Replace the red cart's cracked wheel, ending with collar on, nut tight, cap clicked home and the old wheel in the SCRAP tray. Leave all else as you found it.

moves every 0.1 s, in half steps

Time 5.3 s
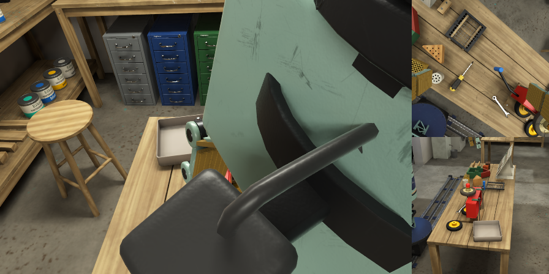C543 R502568268479598508461485591176e619422258

hold
B500497500
B500490500
B500479500
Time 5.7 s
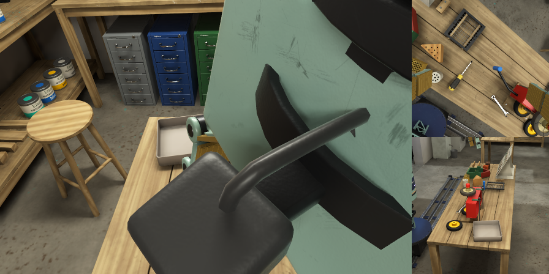C543 R502568271479598508461484591176e619422259

B500469500
B500459500
B500452500
B499446500
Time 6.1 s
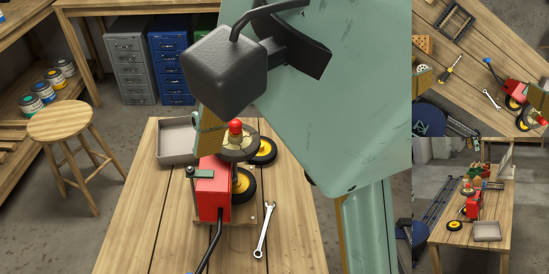C543 R504568289479598508461484591176e621422276

B499441499
B500437499
B500436500
B500437500
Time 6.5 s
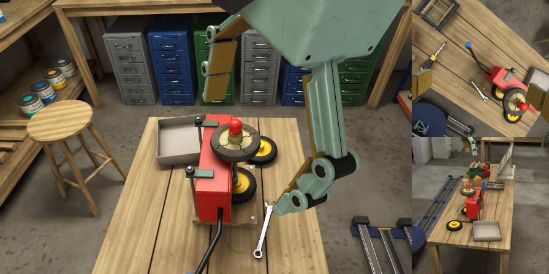C543 R506568317479598508461485591176e623422302

B500439500
B500443500
B500449500
B500456500
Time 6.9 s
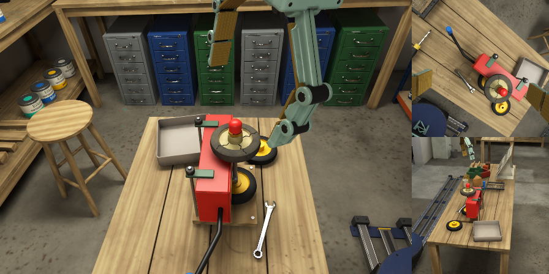C543 R508568338479598507461485591176e626422327

B500464500
B500473499
B500483499
hold
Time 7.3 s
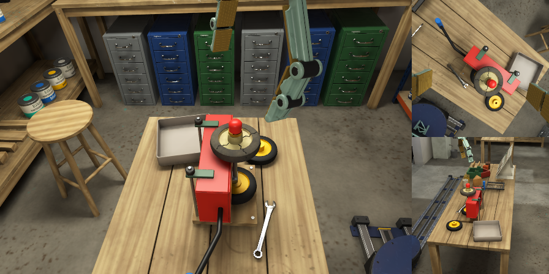C543 R510568351479598507461485591176e627422340

hold
hold
R506508514496500499486 B500499500
R511516528489498497460
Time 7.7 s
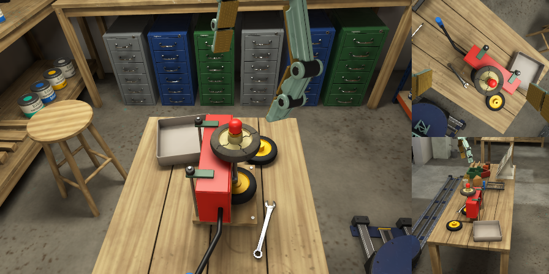C543 R510569353480598505461487591176e627422341

R514522537479494498500
R514520534472490503460
R514518537467488507460
R515516538467490510460
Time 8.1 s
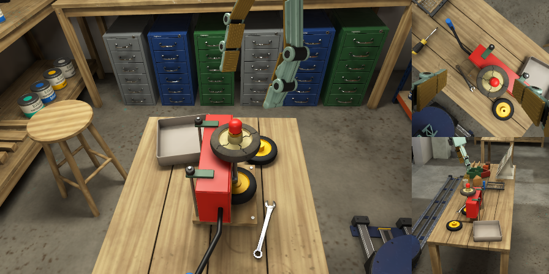C543 R514573361478596483454505589124e626423351

R517516537470492515460
R518514535473494521460
R520514537476496524460
R517516537479498524466
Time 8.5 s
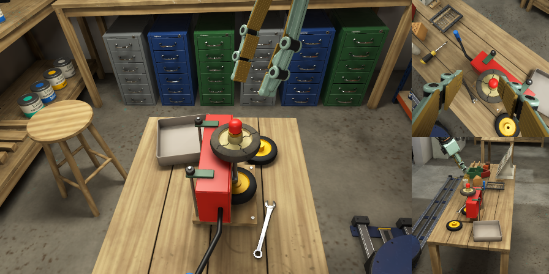C543 R517576369465587464449514585067e628424363

R517516537484500527500
R517518534489502528500
R515522530493502530500
R507530524497504528500
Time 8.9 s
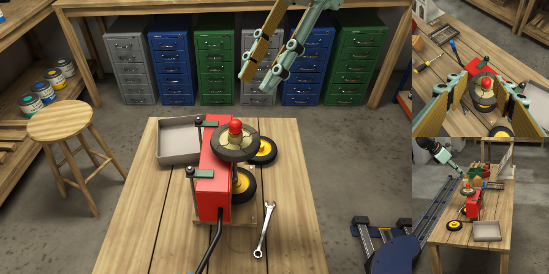C543 R521581376447574458447510584054e629426373

R497536511501502524500
R489536500506500520500
R484536496506500514500
R487528493504500507500
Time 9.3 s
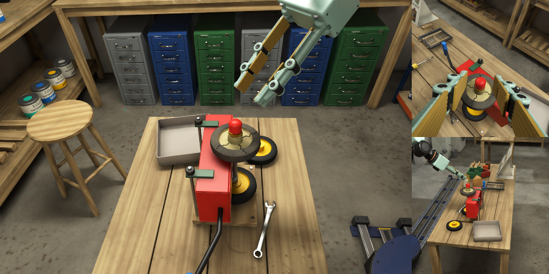C543 R518589376437567460447501585054e623430378

R493516496
R497504497
hold
hold
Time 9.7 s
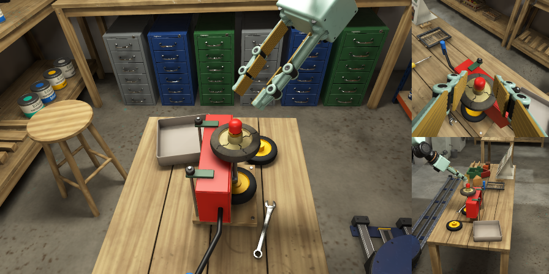C543 R518590376437567461447500585054e621431379

R494516497
R489534494
R476548490
R472548486
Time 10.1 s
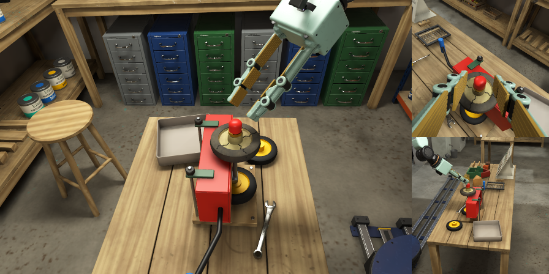C543 R514597374437567460447500585054e615434380

R470542484
R472534483
R482522487
R487512493
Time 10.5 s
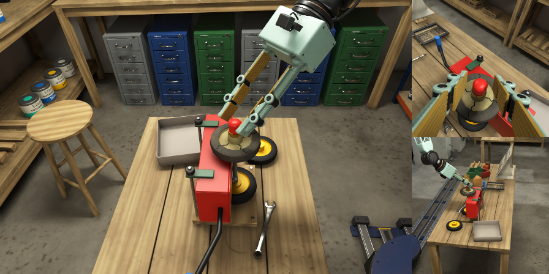C543 R509604371438567460447500585054e607440381

R494504497
hold
hold
R500500500500500500460
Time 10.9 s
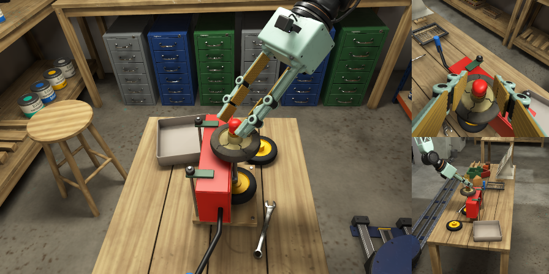C543 R509604371437567461447500585054e606440381

R500500500500500500460
R500500500500500500460
R500500500500500500460
R500500500500500500471
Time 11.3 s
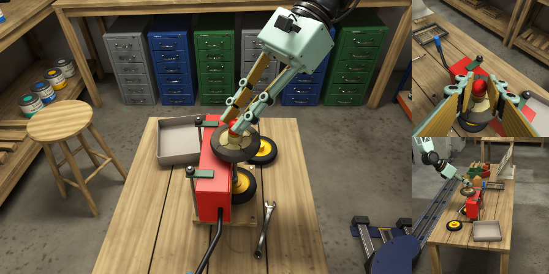C543 R508604371437567461447500585028e606440381

hold
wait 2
R500494500
R500490500
R500484500
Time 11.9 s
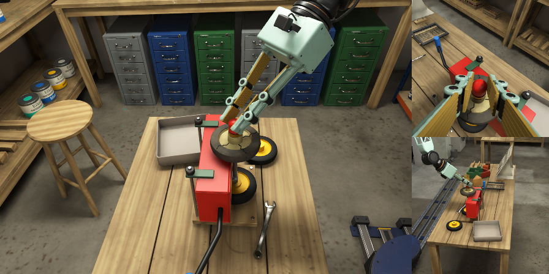C543 R508604371437567461447500585028e606440381

R500484500
R500478500
R504466499
R517466494500498500500
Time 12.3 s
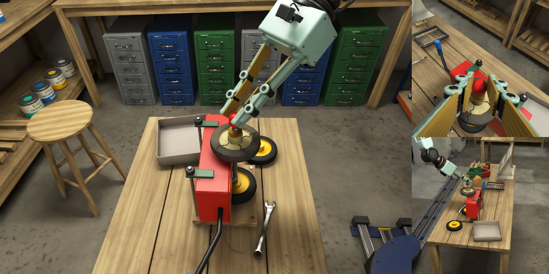C543 R509598371437567461447500585028e610436379

R533478487
R557502478499494501500
R577526469500490500500
R579552469499488499500
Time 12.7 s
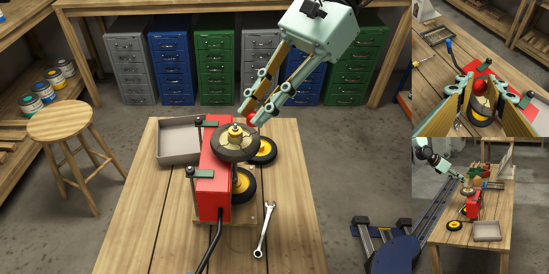C543 R518597367438567460445499583028e615433378

R577566469497488497500
R571578472497486497500
R567584474497486497500
R557590478500486497500
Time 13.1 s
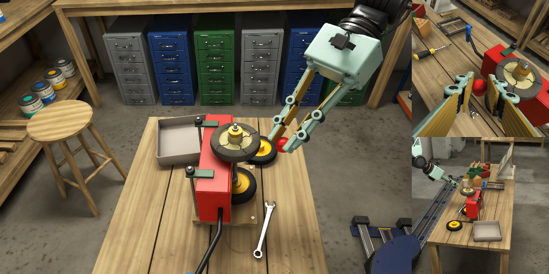C543 R536613360441566454438499578028e607442387

R551594481500486497500
R543598483500488497500
R537600486500488497500
R528602489500488497500
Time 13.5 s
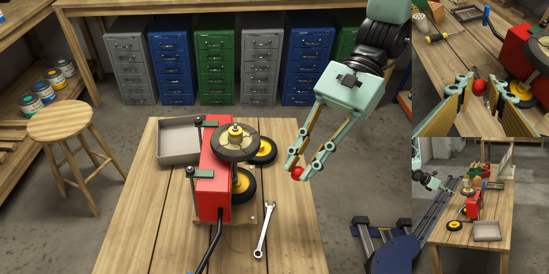C543 R544631357445566449432499573028e591460400

R523604492500488497500
R517606494501490496500
R513602496503492497500
R507584499501494499500
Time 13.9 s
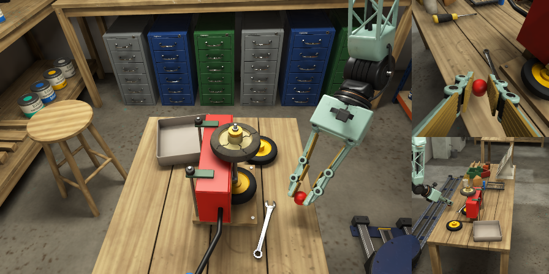C543 R549657355450566444425500566028e576484412

R503564500
R503542500
R500526500504500499526
hold
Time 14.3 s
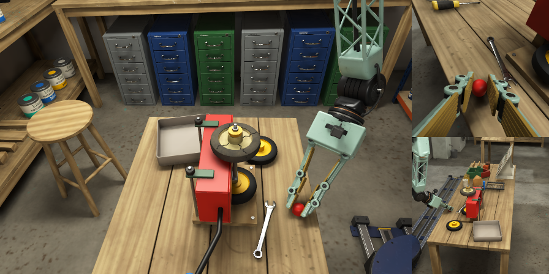C543 R549667355451566443424500565028e570495416

R500502500
hold
hold
hold
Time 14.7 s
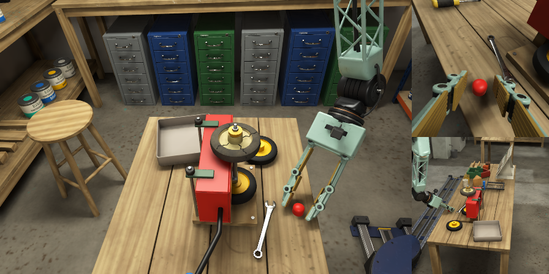C543 R549668355452567444424500565054e570495415

hold
hold
R500482500
R500460500500502500497
R500436500497502500500
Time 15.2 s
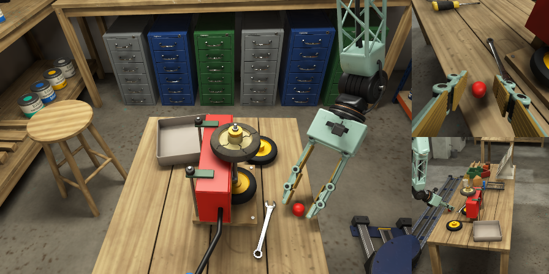C543 R550663355451567444425500566054e572490414

R497424500492500497491
R497416500483498491500
R497414500480496486494
R494418503482494481500
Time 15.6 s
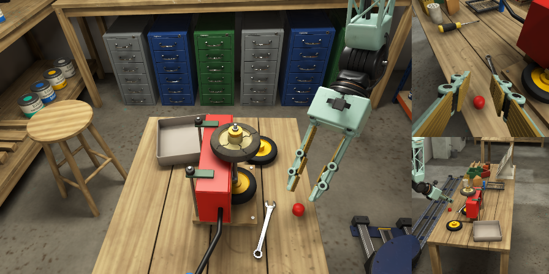C543 R549648355454565439425508566042e583473409

R491420503486492480495
R489422503493488479500
R487422504500486477494
R483422506507488479500
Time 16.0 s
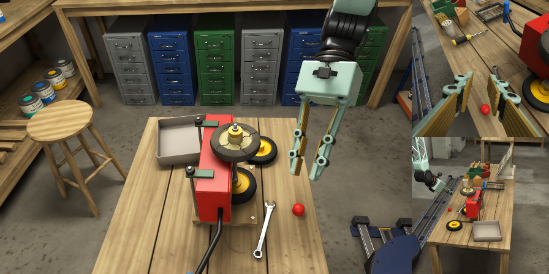C543 R547628356471568432423526559028e594456398

R480424508513488479495
R476424510520490480500
R470426510526492480500
R465432510528494480500
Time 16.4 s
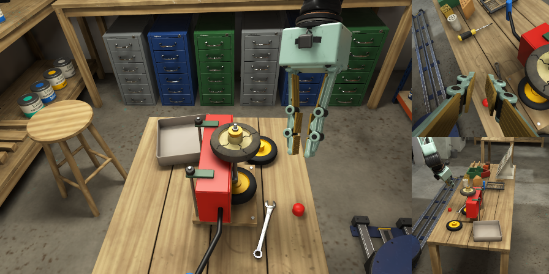C543 R543614358485578439424530557023e604441381

R460438514531496483500
R455444517534500486500
R449450517535504490500
R440462519535508490500
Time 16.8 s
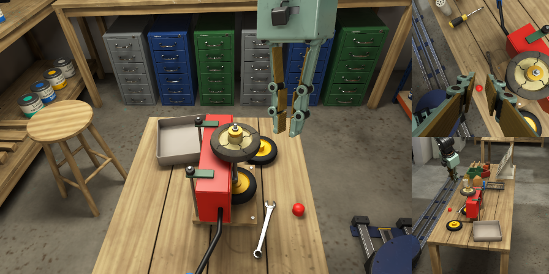C543 R533599361497593463427523564023e610433366

R439472521535510493500
R435482522535512496500
R435492522534512497500
R431508524533512499500
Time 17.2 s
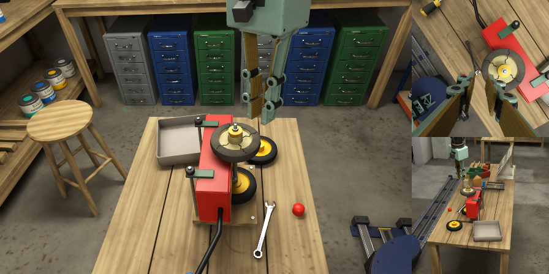C543 R519594366500599487434510574023e607434357

R435520522528512500500
R450526515517508500500
R470528510507504501500
R486520506
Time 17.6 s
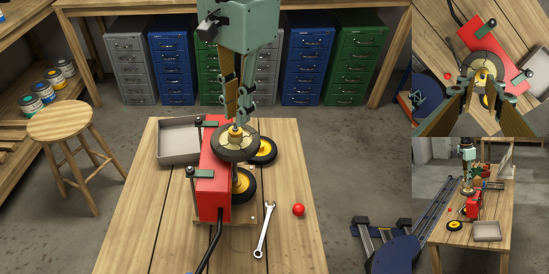C543 R508599370501600499438501579023e598440354

hold
hold
R501500501501500501500
hold
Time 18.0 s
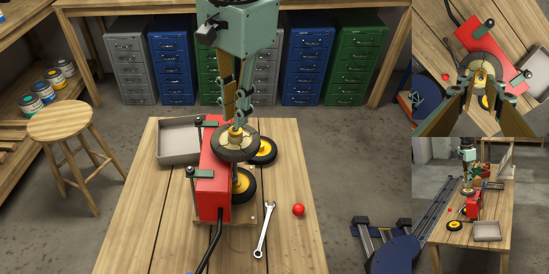C543 R508600370500600500439500579023e597440354

hold
R500504500500496500500
R500508500500488500500
R500510500500480500500
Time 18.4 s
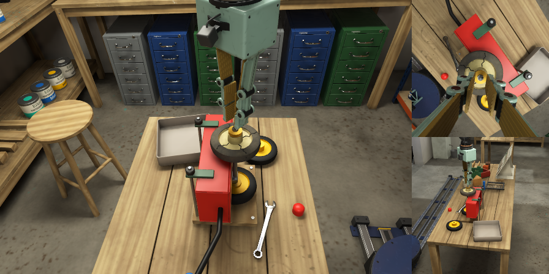C543 R508600370500600500435500576023e597440354

R500510500500474500500
R500512500500472500500
R500514500500474500500
R500514500500482500500
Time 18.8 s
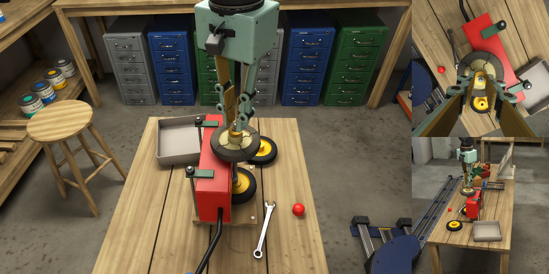C543 R508603370500600500423500564023e596441354

R500512500500490500500
R500514500
R500514500
R500510500
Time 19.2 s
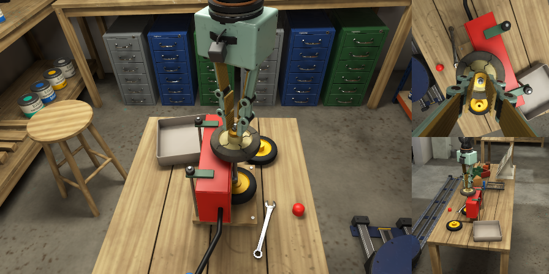C543 R508606370500600500419500558023e594442355

hold
R500502500500500500490
R500502500500500500490
R500502500500500500490
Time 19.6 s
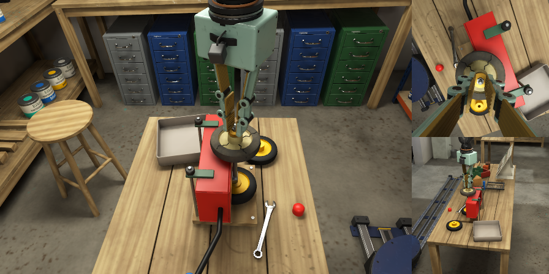C543 R508606370500600500419500558014e594442355

R500500500500500500486
hold
hold
hold
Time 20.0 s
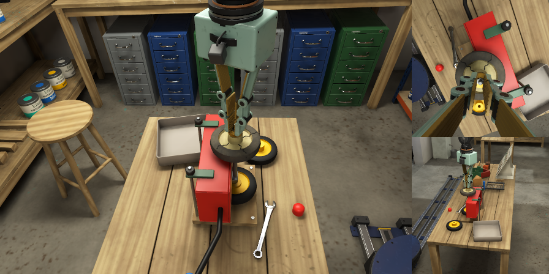C543 R508607370500600500419500558012e594442355

hold
R500500500500466500500
R500500500500432500500
R500500500500422500500
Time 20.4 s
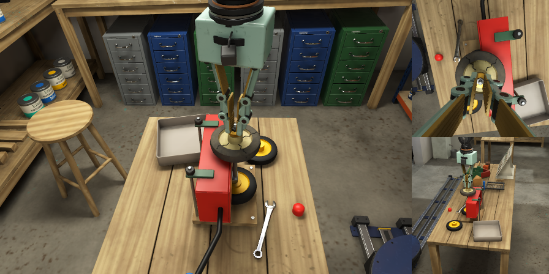C543 R508607370500600500404500529012e594442355

R500500500500422500500
R500500500500420500500
R500500500500420500500
R500500500500422500500
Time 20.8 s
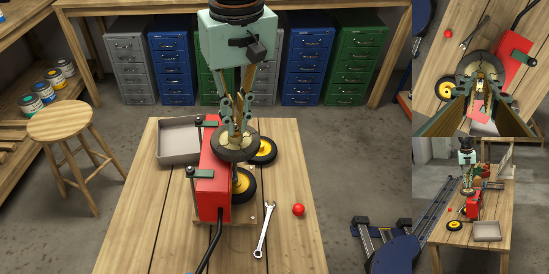C543 R508607370500600500403500477012e594442355

R500500500500422500500
R500500500500420500500
R500500500500420500500
R500500500500420500500
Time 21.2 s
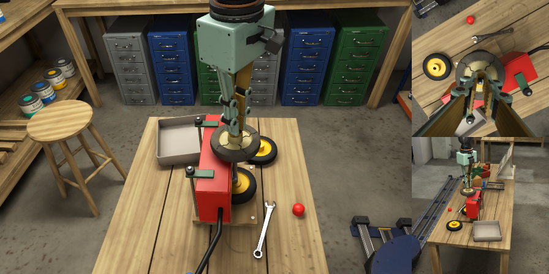C543 R508606370500600500439500421012e594442355

R500500500500420500500
R500500500500422500500
R500500500500422500500
R500500500500420500500
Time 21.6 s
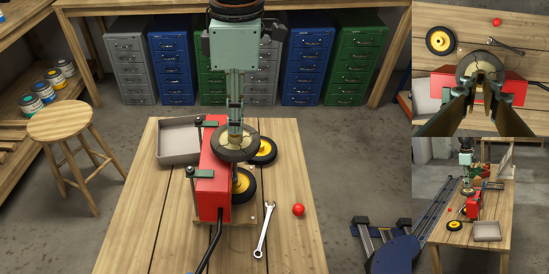C543 R508606370500600500486500401012e594442355

R500500500500420500500
R500500500500422500500
R500500500500420500500
R500500500500420500500
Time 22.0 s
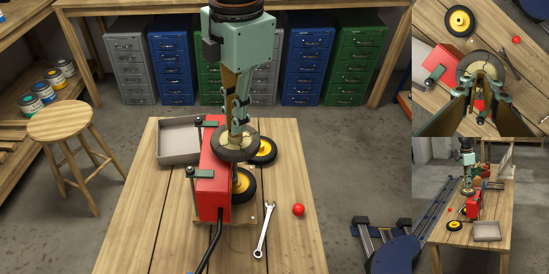C543 R508606370500600500546500411012e594442355

R499498499500422500500
R499498499500422500500
R500498500501420501500
R500498500501420501500
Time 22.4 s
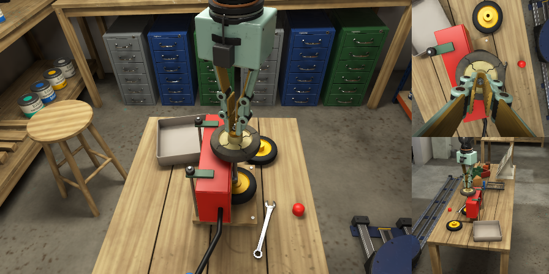C543 R508606370500600500588500452012e594442355

R500498500500420500500
R499498499500422500500
R500498500500422500500
R500498500500420500500
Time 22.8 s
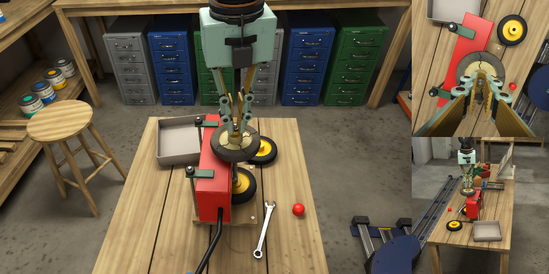C543 R508606370500600500598500518012e594442355

R500498500500420500500
R500498500500422500500
R500498500500422500500
R500498500500424500500
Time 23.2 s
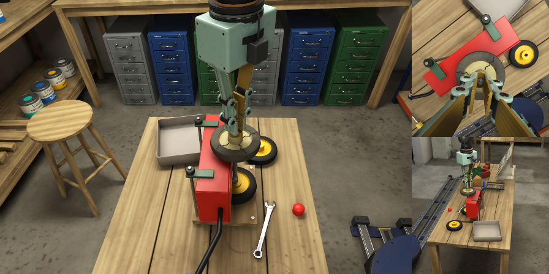C543 R508606370500600500571500571012e594442355

R500498500500448500500
R500498500500480500500
R500498500500496500500
hold
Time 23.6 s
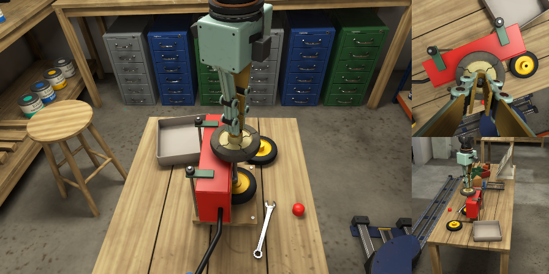C543 R508606370500600500558500581012e594442355

hold
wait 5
R500496500500500500510
hold
hold
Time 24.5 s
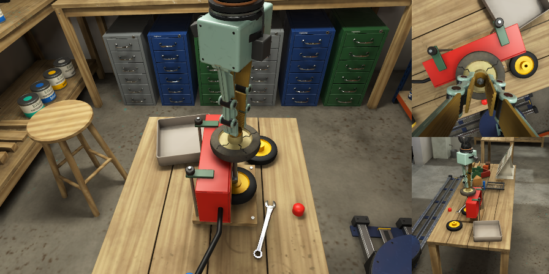C543 R508606370500600500558500581022e594442355

hold
R501502499500514500500
R501502499500546500500
R500500500500572500500
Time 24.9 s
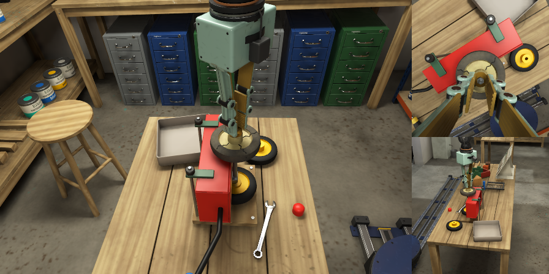C543 R508606370500600500575500566022e594442355

R500500500500580500500
R500500500500582500500
R500500500500582500500
R500500500500582500500
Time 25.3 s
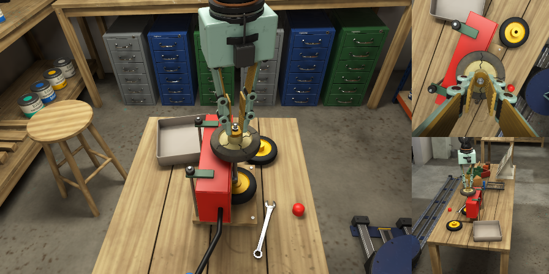C543 R508606370500600500598500517022e594442355

R500500500500582500500
R500500500500582500500
R500500500500580500500
R500500500500580500500
